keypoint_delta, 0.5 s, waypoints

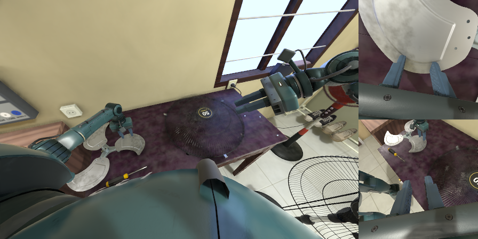R 189 256 281, -76 64 15, 19 0 98, 24. L -324 631 425, 3 100 -7, -95 0 -31, 44. Base. Head 11 49. Camera 1396, 0 75 66, 100 0 0

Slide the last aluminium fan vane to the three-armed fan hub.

R500500500 L500491500501500498501500498 B500500500 E500499
